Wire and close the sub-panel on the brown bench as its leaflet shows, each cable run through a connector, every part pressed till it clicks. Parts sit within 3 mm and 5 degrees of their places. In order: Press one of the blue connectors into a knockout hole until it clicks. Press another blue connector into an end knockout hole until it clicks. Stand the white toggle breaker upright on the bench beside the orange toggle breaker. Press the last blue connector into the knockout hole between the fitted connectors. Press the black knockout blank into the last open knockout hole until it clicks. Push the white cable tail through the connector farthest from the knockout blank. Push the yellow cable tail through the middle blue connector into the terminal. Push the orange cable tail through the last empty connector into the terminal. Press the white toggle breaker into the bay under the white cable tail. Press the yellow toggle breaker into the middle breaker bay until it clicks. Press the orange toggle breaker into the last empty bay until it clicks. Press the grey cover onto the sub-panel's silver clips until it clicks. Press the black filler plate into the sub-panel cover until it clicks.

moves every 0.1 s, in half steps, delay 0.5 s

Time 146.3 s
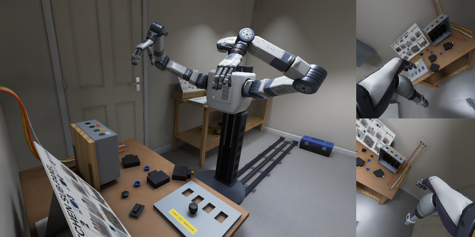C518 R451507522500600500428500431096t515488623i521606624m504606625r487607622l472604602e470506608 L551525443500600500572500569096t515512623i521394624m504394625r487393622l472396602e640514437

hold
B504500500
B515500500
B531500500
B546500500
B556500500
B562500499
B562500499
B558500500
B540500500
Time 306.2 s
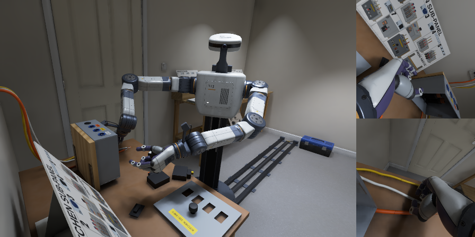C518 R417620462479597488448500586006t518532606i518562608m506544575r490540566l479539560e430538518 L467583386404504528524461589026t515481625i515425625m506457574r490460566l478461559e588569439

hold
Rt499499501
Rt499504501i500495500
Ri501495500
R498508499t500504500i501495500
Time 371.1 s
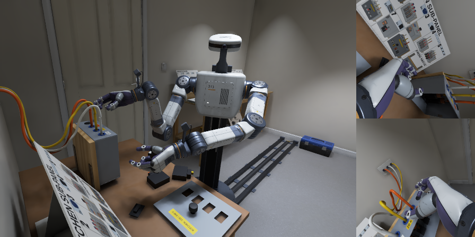C518 R423550429453537420414500551086t518495625i521601625m506590626r490540566l479539560e481605495 L467583386404504528525461589026t515481625i515425625m506457574r490460566l478461559e589569438

R516506503501486539500i500489500 L579460511487502470500e599406442
R520504505502482549500t500512500i500491499m500489500 L594456516487504464500e603412456
R520508505502478554500t500512500i500490500m500488501 L605450516485504459500e605410467
R520508505502478554500t500513500i500488500m500488500 L601452519485506459500e594414480
R520510505501478556500t500506500i500488500m500488500e468514609 L603450520483506458500
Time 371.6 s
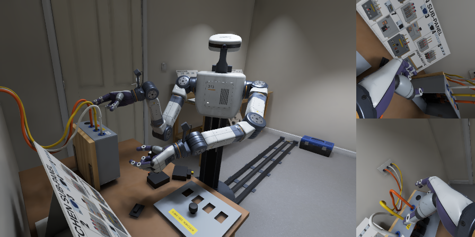C518 R423551429452535420413496550096t515492624i524602626m506603626r490540566l479539560e481607499 L469582387405508529524462589026t515481625i515425625m506457574r490460566l478461559e595562434

R520508505501478556500t500503500i500495500m500495500e471500604 L601450519485506459500
R520506505502478554500t500502500i500497500m500495500e479492596 L601448519485506459500
R520508505502478554500t500508499i500496499m500496499r500500499l500500499e484494581 L601450521484506456500
R518506502502478554500t500502500i500498500m500497500r500500501l500501500e494496566 L599450520484508456500
R516508502502478554500t500509499i500495500m500495499r500500499l500500499e506502549 L598452518485508459500
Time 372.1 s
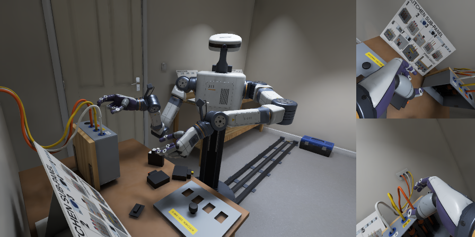C518 R428552430455517412417457535053t515514624i524582626m506584625r490540566l479539560e474614525 L493572390413541528514467593026t515481625i515425625m506457574r490460566l478461559e619540426

R516508503501480551500t500498500i500501500m500500501r500500501l500500501e507502534 L593456518486506461500
R514510503502482547500t500497500m500501500e470478542 L588458516487506464500
R515508501502482547500e415436555 L587458518486506461500
R516508502501480551500 L591456519487506459500
R518508504500478553500 L594452521485506459500
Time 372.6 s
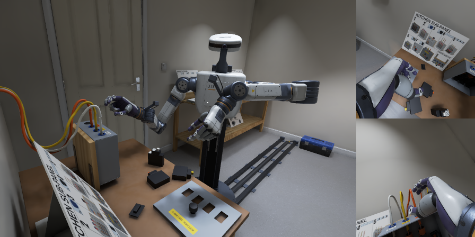C518 R433553431468500405441421520041t515519624i524575625m506576625r490540566l479539559e471613544 L520560394434572522508477597026t515481625i515425625m506457574r490460566l478461559e635521429

R520508503500476553500l500500499 L597454520485506459500
R521508501500476555500 L600454518484506456500
R519510500500476555500 L599456520486504457500
R516512502500478553500 L585462517487504464500
R518512502500478555500 L565470515491504471500
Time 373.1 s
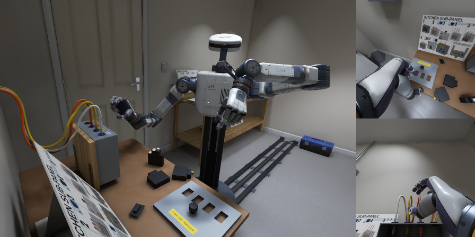C518 R437554431484492402474404512044t515518624i524576625m506576625r490540566l478539560e458602554 L541551398459590515506486599026t515481625i515425625m506457574r490460566l478461559e644510434

R518512502498478554500 L537482509494504481500
R517514500498478552500 L516492503
R517516500498476552500
R519516500498476554500
R520514503498478554500
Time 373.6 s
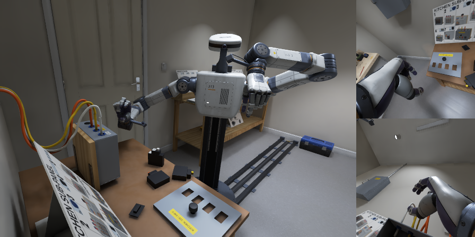C518 R444557432510491401524404511044t515517624i524576625m506576625r490540566l478539559e436574555 L568540402494600501506499600026t515481625i515425625m506457574r490460566l478461559e655500443

R520514503498478554500
R521516501498476554500
R519516500499474551500
R522518499499474551500
R523520500501472551500
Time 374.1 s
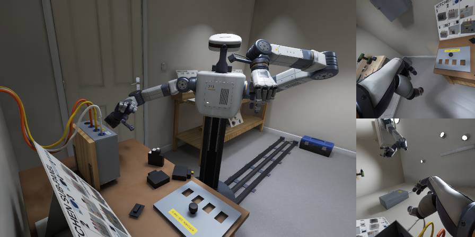C518 R449562432532499405562425522044t515517624i524576625m506576625r490540566l478539559e432565548 L572538403500600500508500600026t515481625i515425625m506457574r490460566l478461559e656499444

R525522500503470550500
R525522500508468549500
R526524499509468548500
R526526499511466546500
R528530499514466545500
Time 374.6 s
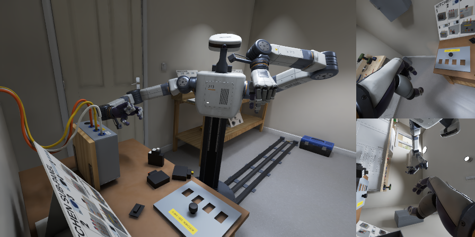C518 R455567433548516414583460539044t515517624i524576625m506576625r490540566l478539559e431563539 L572538403500600500508500600026t515481625i515425625m506457574r490460566l478461559e656499444

R530530498516464544500
R530532498519464543500
R532532499519462541500
R533536497522462540500
R533536497523464538500e522478427
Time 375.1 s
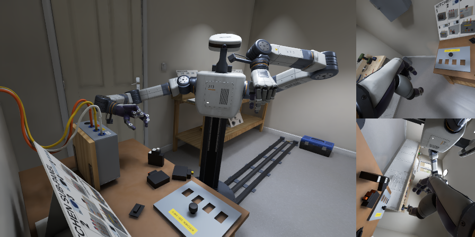C518 R462574434558545432579492561044t515517624i524576625m506576625r490540566l478539559e432562525 L572538403500600500508500600026t515481625i515425625m506457574r490460566l478461559e656499444

R535536498524464540500e522464427
R535536498524464540500e525460430
R530532498520468533500e526468437
R524524498517476525500e523474453 L500500500
R513514500509486516500e514482473
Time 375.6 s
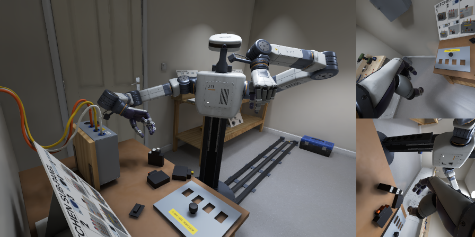C518 R469583434555571457558504581044t515517624i524576625m506576625r490540566l478539559e435560511 L572538403500600500508500600026t515481625i515425625m506457574r490460566l478461559e656499444

R506506500e506492489
Re501498498
hold
hold
R504514499500498500500e500496500
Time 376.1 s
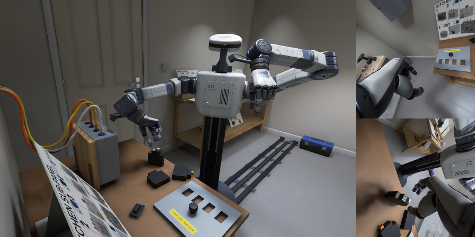C518 R477592435537592488530500595044t515517624i524576625m506576625r490540566l478539559e442552494 L572538403500600500508500600026t515481625i515425625m506457574r490460566l478461559e656499444

R510530497e502492494
R510544497e502492494
R508546496e503494492
R504538499
R500524500
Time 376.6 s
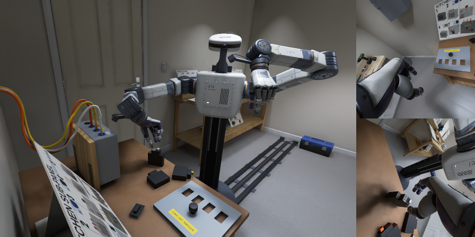C518 R477593435536593489529501596044t515517624i524576625m506576625r490540566l478539559e442551493 L572538403500600500508500600026t515481625i515425625m506457574r490460566l478461559e656499444

R500512500500500500500
R500504500
hold
hold
Rt500505500i500496500m500495500
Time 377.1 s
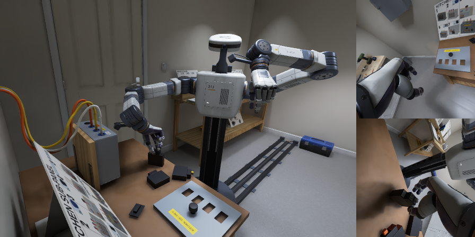C518 R479602434536593489528500596044t515517624i524576625m506576625r490540566l478539559e442550492 L572538403500600500508500600026t515481625i515425625m506457574r490460566l478461559e656500444

hold
Ri500496500m500495500
Rt500504500i500496500m500495500
Ri500496500m500495500
Rt500503500i500496500m500495500
Rt500504500i500496500m500495500
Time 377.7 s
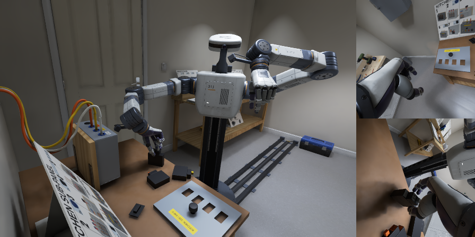C518 R479604434536593489528500596039t515519624i524574625m506574625r490540566l478539559e442551492 L572538403500600500508500600026t515481625i515425625m506457574r490460566l478461559e656500444

Ri500496500m500495500
Rt500504500i500496500m500495500
Rt500501500i500496500m501500500
Rt500499500i500496500m500501500
Ri500498500
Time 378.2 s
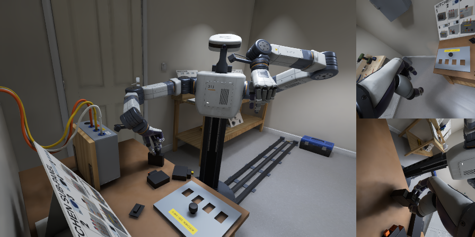C518 R479603434536593489528500596027t515525624i524568625m506566625r490540566l478539559e442551492 L572538403500600500508500600026t515481625i515425625m506457574r490460566l478461559e656500444

Rt500510498i499497499m499494498r500500499
Rt501520495i499494498m500490497r500500497l501500497
Rt502526491i498490496m500488495
Rt502524492r500500497
Ri498488496m499487494r500500497l501501498
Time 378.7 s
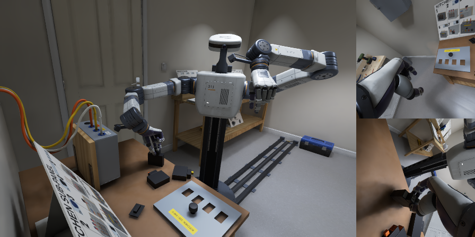C518 R479603434536593489528500596023t515525625i524563625m506564626r490540566l478539559e442551492 L572538403500600500508500600026t515481625i515425625m506457574r490460566l478461559e656500444

Rr500500497l501501498
Rr500500497l500501498
hold
Rr500501497l500500498
R500496500
R497476497498496506500r500501498l500501498e499476496
